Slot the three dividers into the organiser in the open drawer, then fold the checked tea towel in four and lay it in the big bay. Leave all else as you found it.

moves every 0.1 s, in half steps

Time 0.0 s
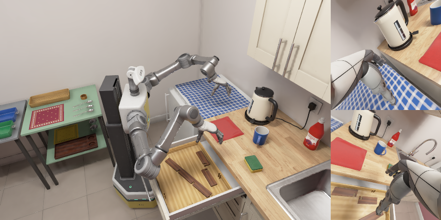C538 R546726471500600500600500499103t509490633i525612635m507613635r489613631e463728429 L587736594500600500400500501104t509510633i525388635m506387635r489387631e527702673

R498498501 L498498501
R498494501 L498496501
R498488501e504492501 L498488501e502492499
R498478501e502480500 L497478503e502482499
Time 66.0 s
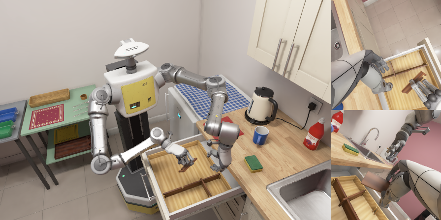C538 R515744442538585463563447444021t515524623i517575623m507548568r489547560e400737443 L542723430457573553460432562039t514477634i525422635m507422635r489456571e557665510

R478456446489534487500t500510497e510500500 L430506482506494510500
R486470464490524490500t500510498e510500500 L435512489504496507500
R491484484t500510498e508502502 L449514498
R497494497498504500500t500510497e504500501 L466514504
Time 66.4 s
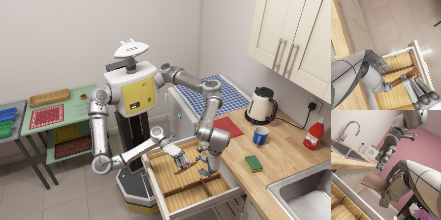C538 R511737432537579452548439437021t515524623i517575623m507548568r489547560e401738443 L528726427451569554463428558039t514477634i525422635m507422635r489456571e552668505

Rt500510497 L485508505
Rt500510497
Rt500510497
Rt500510497
R500498502t500510497
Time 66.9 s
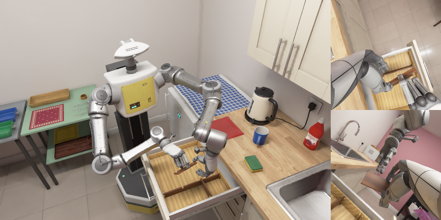C538 R511737432536579451548439437021t515524622i517575623m507548568r489547560e401738443 L526727427451569554463428558039t514477634i525422635m507422635r489456571e552668505

Rt500510497
R501498502t500510497
R503498503t500510497 L501498506
Rt500510497
R499498504t500510497 L501498504
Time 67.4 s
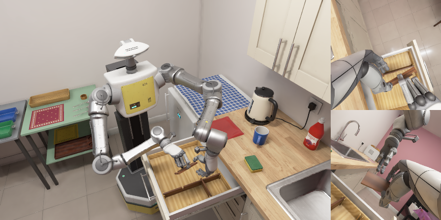C538 R512737432536579451548439437021t515524622i517575623m507548568r489547560e402738443 L526727427451569554463428558039t514477634i525422635m507422635r489456571e552668505

Rt500510497
Rt500510498
Rt500510498 L496502507t500497500i500502500m500503500
Rt500510497 L491510514496500499500t501496500i500504500m500505500
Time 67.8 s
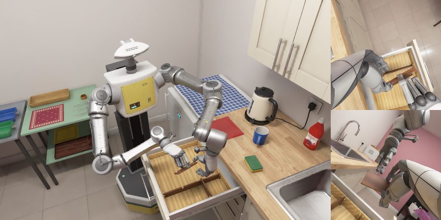C538 R512737432537579451548439437021t515524623i517575623m507548568r489547560e402738443 L526728428451569553462428558036t514475634i525423635m507424635r489456571e553668505

R500498502t500510497 L485520521494502501500t501496500
Rt500510497 L478530526494502501500t501496500i500504500m500505500
Rt500510497 L475534527494500501500i500504500m500505500e521512517
Rt500510497 L477532528t500497500i500504500m500505500
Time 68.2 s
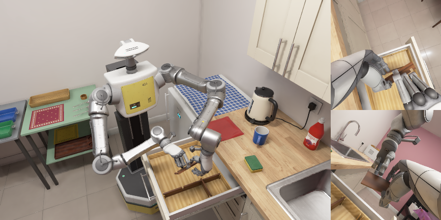C538 R512737432536579451548439437021t515524622i517575623m507548568r489547560e402738443 L522735433451571550463431562026t515471634i525428635m507430635r489456571e558670510

Rt500510497 L481522520t500497500i500504500m500505500
Rt500510497 L489512512t501497500i500504500m500505500
Rt500510497 L494504507t501497500i500504500m500505500
Rt500510497 Lt501496500i500504500m500505500
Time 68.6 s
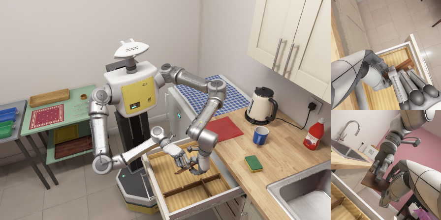C538 R512737432536579451548439437021t515524622i517575623m507548568r489547560e402738443 L519738435451571550463431562016t516467634i525433635m507436635r489456571e560671512

Rt500510497 Li500504500m500505500
Rt500510497 Lt501496500i500504500m500505500
Rt500510497 Lt501497500i500504500m500505500
Rt500509498 Lt501496500i500504500m500505500
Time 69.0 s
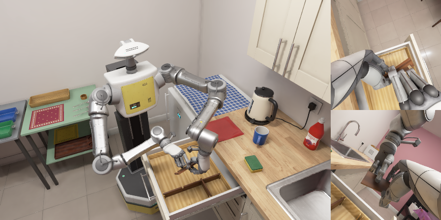C538 R512737432536579451548439437021t515524622i517575623m507548568r489547560e402738443 L519738435451571550463431562008t516464634i526438635m507441636r489456571e560671512

Rt500509498 Lt500501500i500505500m500501499
Rt500509498 Li500505500
Rt500510497 Li500505500
Rt500505499i501496499 Lt501494499i500501499m499503499
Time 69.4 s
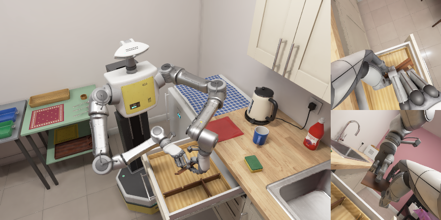C538 R512737432537579451548439437021t515524622i517575623m507548568r489547560e402738443 L520738435451571550463431562007t516465634i526443636m507442635r489456571e560672512

Rt500501500i500499500 Lt501488497i499502498m499506498r500500498
R497496503t500499500i500501500 Lt502485496i498504498m499507498r500500497
Lt501487496i498505498m500507497r500500497
R497492505t500498500i500502500m500500501r500500501 Lt501488497r500500497
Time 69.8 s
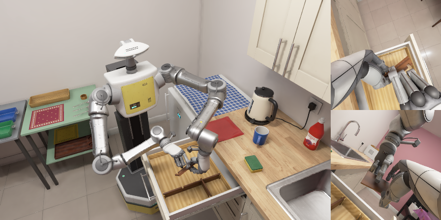C538 R512737433536579451548439437023t515523622i517576623m507548568r489547560e402738443 L519738435451571551463431562004t516462634i525441635m507443635r489456568e560672512

R494486509t499495500i499506500m500499506r500498505 Lt501488496i499506497r500500497
R488478516t499494502i499508502r500497507 L500498502500502500500t501488497r500500497
R481468518i499507502m500500507r500497507 L498500501500504500500t501488496r500499497
R473470512501500502500m500500506r500499506 L496504499499510498500t501488496r500499497
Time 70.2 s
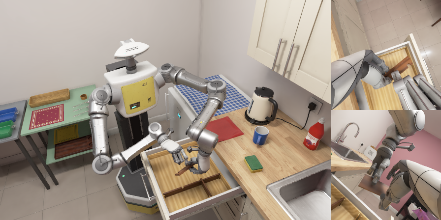C538 R508731435537579451548439437032t514517624i516584625m507547575r489543568e402737443 L519738435453571552464431563004t516462634i525442635m507443635r489456564e560672512

R462484497507496506500m500500505r500500504e469482485 L493510494497524495500t501488496i499505498r500499497
R451498482510494509500m500500503e445478481 L490518490495536495500t501488496
R443504470512494511500m500500502r500500501e432478484 L485522486493542494500t501488496r500499498
R440508468512494511500e425476487 L484524488494546492500t501488496m499507496
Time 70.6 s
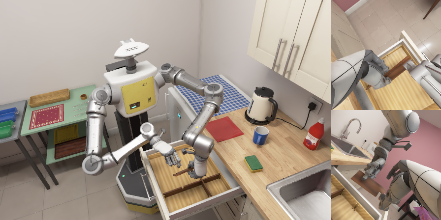C538 R497732431533585459555448434033t514517624i516585625m507547580r489543571e392733440 L518742433471575560481434573004t516462634i525441635m507443635r489454561e555674507

R441508470512492511500e423472488 L488524489492548492500t501488496r500499499
R441508470512492511500e422468490 L488526489492548492500t501488496
R441508470514494511500e424464491 L488526491494548492500t500488497
R442510468514494511500e426458493 L488524491494548492500t500488497
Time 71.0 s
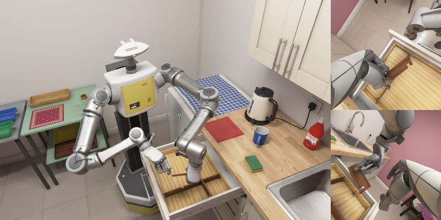C538 R486734425528591468561458433033t514517624i516585625m507547580r489543571e374727437 L517748430495578562503438579004t516462634i525441635m507444635r489454560e549678502

R442508468512492511500e426460499 L488524491492546492500t500488497
R442506468512492511500e428456502 L487524493493546496500t501488496
R443508470511494513500e432452501 L489524493494548501500t501488496
R443508470511494513500 L491524494493548503500t500488496
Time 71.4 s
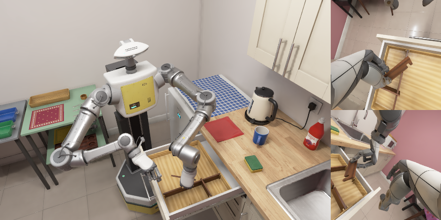C538 R471737417520596479569471434033t514517624i516585625m507547580r489543571e358716438 L515755427522582554533442575004t516462634i525441635m507444635r489454560e545681499

R443508470511494513500 L493526494493548503500t500488496i499505499
R444508468511494513500 L491526494493548504500t500488496
R442508468511492513500 L491524494492548506500t500488496
R441508470511492513500 L493524494494548507500t500488496i499505498
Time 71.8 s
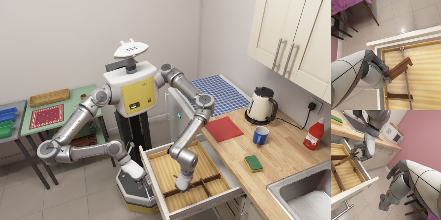C538 R457740410512599489575484436033t514517624i516585625m507547580r489543571e345705440 L514761424536585538560447560004t516462634i526442635m507444635r489454560e543686499

R443508470511494513500 L493526494495548505500t500488496e483522492
R446508469509494512500 L491526494493546504500t500488496e483518492
R447508471509492512500 L493526494493544504500t500488496
R454506477507494512500 L497532497495538505500t500488496
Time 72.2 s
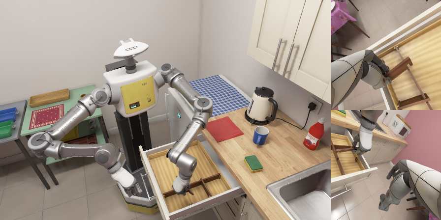C538 R445742403503600497579496439033t514517624i516585625m507547580r489543571e337694442 L512767421543588521579452538004t516462634i526442635m507444635r489454560e541690498

R470504487506496508500 L498544500497526503500t500488496
R487500495 L498546500498514501500t500488496
R496498499 L500538502t500488496
R500498502 L499524504500500500500t500488496
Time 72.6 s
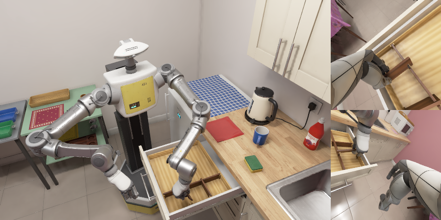C538 R442743402501600500580499440033t514517624i516585625m507547580r489543571e336691443 L512777421544588516583453530004t516462634i526442635m507444635r489454560e538697498

Lt500488496
L501500504t500488496
Lt500488496
Lt500488496
Lt500488496
Lt500488496
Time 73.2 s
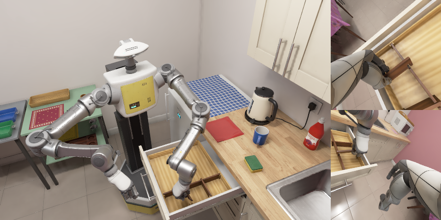C538 R442743402501600500580499440033t514517624i516585625m507547580r489543571e336691443 L512778421544588516583453531004t516462634i526442635m507444635r489454560e538698498

L499500504502504500500t500488496
L499504504504508501500t500488496
L499510504505508503500t500488496
L497514503507508504500t500488496m499507496
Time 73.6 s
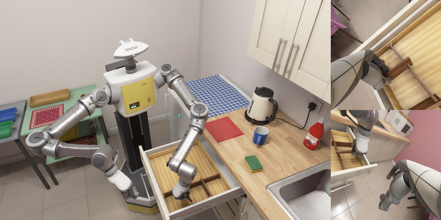C538 R442743402501600500580499440033t514517624i516585625m507547580r489543571e336691443 L512779421544588517585453525004t516463634i526442635m507444635r489454560e535699497

L499516504506506501500t500488496
L499516504502504500500t500488497m499507497
L500514502t500488497
L501514502498500501500t500488497
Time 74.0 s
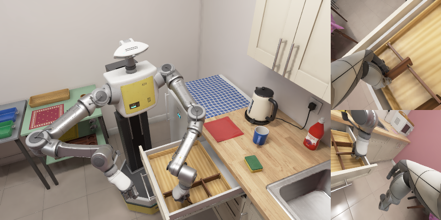C538 R442743402501600500580499440033t514517624i516585625m507547580r489543571e336691443 L512784421543588518586454521004t516463634i526442635m507444635r489454560e531702496

L505510505495500511500t500488496
L509502506491500522500t500488496
L513498507489500530500t500488496e539512526
L514498509488500534500t500488496i499504498
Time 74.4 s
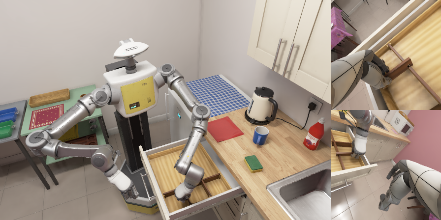C538 R442743402501600500580499440033t514517624i516585625m507547580r489543571e336691443 L513785421527596511593471524004t516463634i526442635m507444635r489454560e538704500

L515496508486500536500t500488496m499508496
L515496508486498534500t500488496i499504499
L513498507489498530500t500488496
L511498507492500525500t500488496
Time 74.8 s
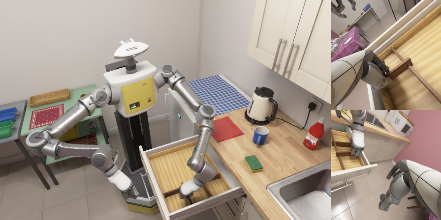C538 R442743402501600500580499440033t514517624i516585625m507547580r489543571e336691443 L514785421503600502597496526004t516463634i525442635m507444635r489454560e546710507

R500498502 L507498506495500513500t500488496
Lt500488496
Lt500488496
L499496504500500500500t500488496
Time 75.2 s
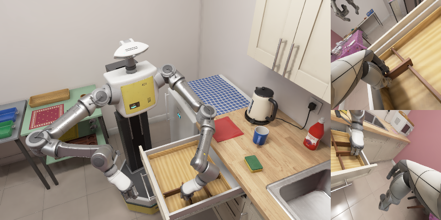C538 R442743402501600500580499440033t514517624i516585625m507547580r489543571e336691443 L515785421500600501597500526004t516463634i525442635m507444635r489454560e547711508

L499498504t500488496
L501502504502500500500t500488496
L500506502504500501500t500488496
L500510502t500488496
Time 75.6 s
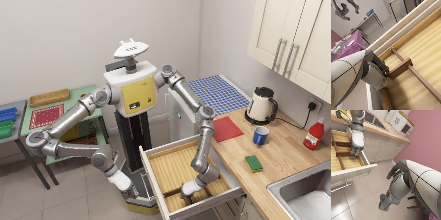C538 R442743402501600500580499440033t514517624i516585625m507547580r489543571e336691443 L514786421499600503597500526004t516463634i525442635m507444635r489454560e546712507

L500512502502498499500t500488496
L500508502t500488496
L500502502t500488496
L501502504t500488496
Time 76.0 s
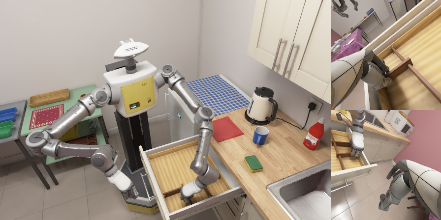C538 R442743402501600500580499440033t514517624i516585625m507547580r489543571e336691443 L515788421500600504596499527004t516463634i525442635m507444635r489454560e544712506

L501504506500502500500t500488496
L499510506t500488497
L499514504t500488496
L501516504500498500500t500488496
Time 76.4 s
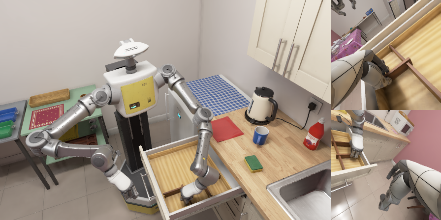C538 R442743402501600500580499440033t514517624i516585625m507547580r489543571e336691443 L514791421500600504597499526004t516463634i525442635m507444635r489454560e542714506

L501514504t500488496
L499508504t499488496
Lt499488496
Lt499488496
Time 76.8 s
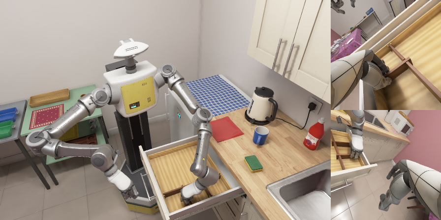C538 R442742402501600500580499440033t514517624i516585625m507547580r489543571e336691443 L514792421500600504596499526004t516463634i525442635m507444634r489454560e541715506

Lt499488497i500503499
Lt499488497
Rt500499502i500503504m500500504 Lt499488497
Rt498492507i502512509m499503521 Lt499487496
Rt496482510i505520510m499526545 Lt499487496
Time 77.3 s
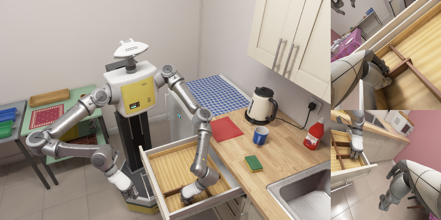C538 R442743402501600500580499440035t514516626i516587628m507547583r489543571e336691443 L514792421500600504596499526004t516463634i526442635m507444634r489454560e541715506

Rt496479507i506522505m500552547 Lt499487496
Rt497483501i506510501m501554529 Lt499487496
Rt499491498i505506499m501536508 Lt499487496
Rm501519501 Lt499487496
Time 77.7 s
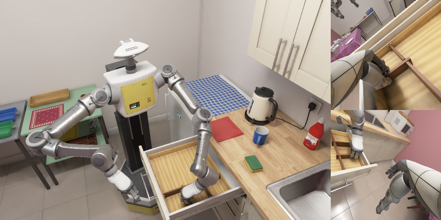C538 R442743402501600500580499440099t509492634i524610635m506603635r489543571e336691443 L514792421500600504596499526004t516463634i526442635m507444634r489454560e541715506

Lt499487496
Lt499487496
Rt501504501i500498501m500498500 Lt500490497i499502499m499506497
Rt501508501i500494501m500493500 Lt500496499i500501500m500502499
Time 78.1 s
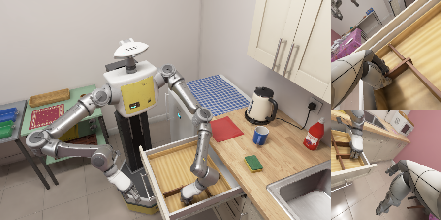C538 R442743402501600500580499440103t509491633i526612635m507612635r489543571e336691443 L514792421500600504596499526004t516463634i526442635m507444634r489454560e541715506

Rt502510501i500491501m500490500 L501500504t500501500i500499500m500499500
Rt502511500i500492499m500490500
Rt501505500m500495500 L499496506t500501500i500499500m500499500
Rt501504500i500495499m500495500 L499482506t500501500i500499500
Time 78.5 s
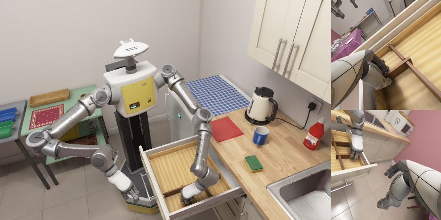C538 R442743402501600500580499440080t511504634i525601635m507600635r489543571e336691443 L514793421500600504596499526007t516465634i526441635m507443635r489454560e542715506

Rt500503500m500495500 L501466504t500502500i500497500m500498500e511480498
Rt500502500i500499500m500499500 L503446507t499505500i500492500m500492500r500501503e522470501
Rt500506500i500497500m500498500r500500499 L506430510500498500500t499508500i500489500m500487500r500501506e533466510
R501498506500498500500t500501500r500500501 L521430525498488501500t498510500i500488500m500485501r500501506e560470534
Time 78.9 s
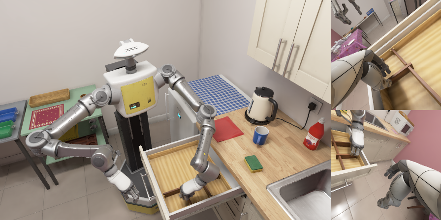C538 R442743402501600500580499440074t511507634i525597635m507597635r489543571e336691443 L515782422500600504596499527020t515470634i526433635m507435635r489455563e548709508

R500498510498496500500t500504500m500497500r500501500 L537440545498478501500t498510500i500488500m500487501r500501506
R499498512498494500500t500498500m500499500r500500501 L551450563498470501500t498511499i500489500m500488500r500501505
R499498512498492500500 L559458573497466503500t498511500i500489500m499489500r500501504
R497500512499492498500 L561462576497464503500t498511500i500489500m499489500
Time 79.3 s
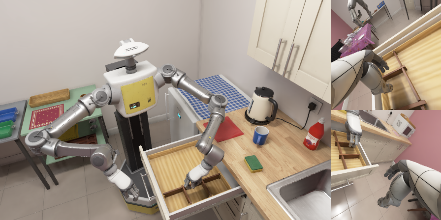C538 R442743403501600499583498444071t512507634i525595635m507595635r489543571e335690444 L525771434499600501588500547049t513483634i526418635m507418635r489456570e569703526

R498500510499492498500 L561462574497464503500t498511500i500489500m500489500e568470598
R498500510499494498500 L559460573497464503500t498510500i500490500m500490500e559464600
R498498510499494498500 L559460573498464501500t499505500
R497498512499492498500 L561464576498462501500
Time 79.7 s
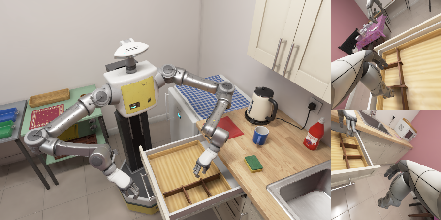C538 R441743405503600498585496448072t511507634i525595635m507595635r489543572e333689445 L537763448498600498574503567072t511495634i526407635m507406635r489456571e583696550

R499500512499492498500 L560466578498460501500t500498500
R497500512499492498500 L560468578498456501500
R498498510499492496500 L558468577498454501500
R498498510497494495500 L558468577500456502500
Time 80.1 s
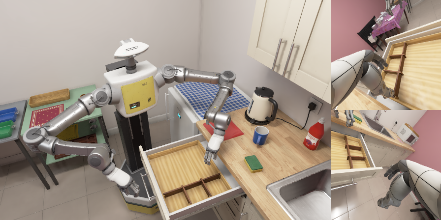C538 R441743407506600497589493454072t511507634i525595635m507595635r489543572e331688446 L552755466498600495545506589073t511494634i526405635m507405635r489456571e589690574

R497500512497494497500 L558470577500456502500
R497500512499492498500 L559470575498454501500
R498500510499492496500 L555472572498456501500
R496500507499494498500 L544478559500466500500
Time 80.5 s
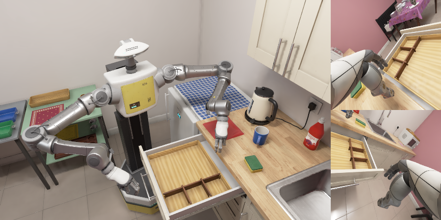C538 R441743409509600496591490459072t511507634i525595635m507595635r489543572e329688448 L564748482499600492513508599073t511494634i526405635m507405635r489456571e588683596

R497498505 L529484542500476500500
R498500501500498500500 L516492520500486500500
L504498507
hold
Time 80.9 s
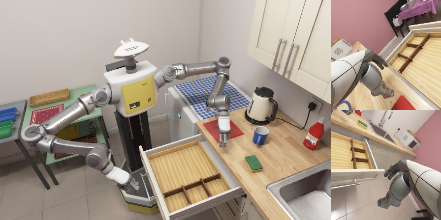C538 R440743409509599496591490461072t511507634i525595635m507595635r489543572e329687448 L569746488500600492501508600073t511494634i526405635m507405635r489456571e587681603

hold
R499496504
B500500503
R500498502 B499501510
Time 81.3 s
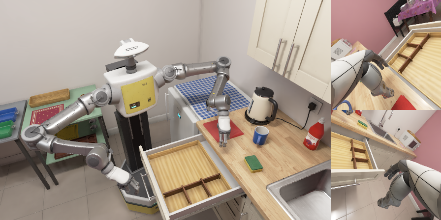C538 R441743410509599496592490461072t511507634i525595635m507595635r489543572e329687448 L569746488500600492501508600073t511494634i526405635m507405635r489456571e587681603

B498502517
B497503524
B497503532
B496504539
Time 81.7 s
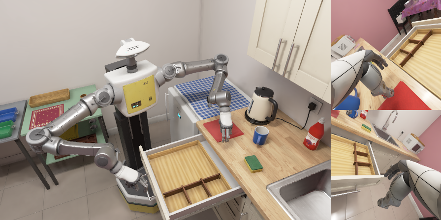C538 R453743412510599496594490468072t511507634i525595635m507595635r489543572e338687442 L575746500501600492494508600073t511494634i526405635m507405635r489456571e584681616

B495504545
B495505551
B495505557
B494506562
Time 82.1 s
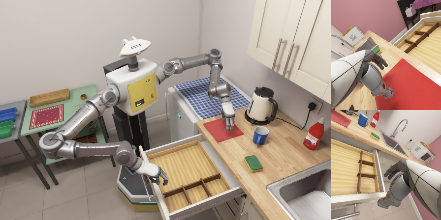C538 R478743420510599498598490483072t511507634i525595635m507595635r489543572e360687432 L584746526502600493478508597073t511494634i526405635m507405635r489456571e576681642

B493507566
B492507571
B492507574
B492507577
